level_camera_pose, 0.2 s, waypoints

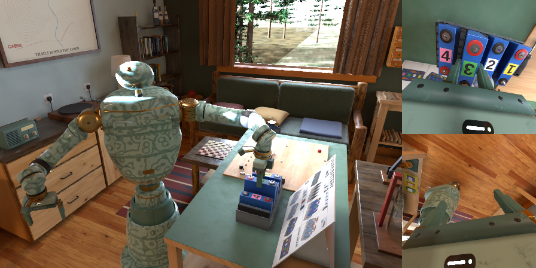R -641 752 851, -3 100 9, -96 0 -26, 110. L 235 645 935, 1 100 -1, 44 0 90, 36. Base. Camera 802, -1 41 91, 100 2 0
R340688463497600509404500474110 L559661484501600499544500590036 B500500500

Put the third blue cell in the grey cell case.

L559662484501600499544500590026
